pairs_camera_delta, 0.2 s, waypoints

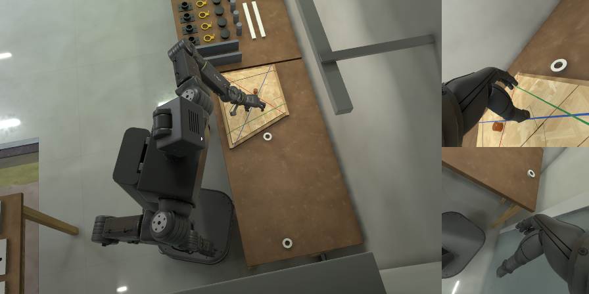R -77 414 1510, -29 31 90, 94 25 22, 81, tips 13 -10 103, 18 89 104, 3 90 105, -11 90 102, -24 88 86. L 166 -183 1749, 19 28 94, -98 8 17, 56, tips 13 -5 104, 20 -74 105, 5 -74 105, -8 -34 55, -18 -33 50. Base. Camera 1645, -3 -38 -93

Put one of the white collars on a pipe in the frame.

R: position x=-1 y=+0 z=+0 rotation rx=+0.0 ry=+0.1 rz=+0.0 index index_x=+0 index_y=+0 index_z=+0 middle middle_x=+0 middle_y=+0 middle_z=+0 ring ring_x=+0 ring_y=+0 ring_z=+0 | L: position x=+6 y=+12 z=-3 rotation rx=-0.6 ry=-0.5 rz=+1.3 thumb thumb_x=+0 thumb_y=+0 thumb_z=+0 index index_x=+0 index_y=-1 index_z=+0 middle middle_x=+0 middle_y=+0 middle_z=+0 ring ring_x=+0 ring_y=+0 ring_z=+0 little little_x=+0 little_y=+0 little_z=-1 | base forward=+0 left=+0 turn_left=+0.0
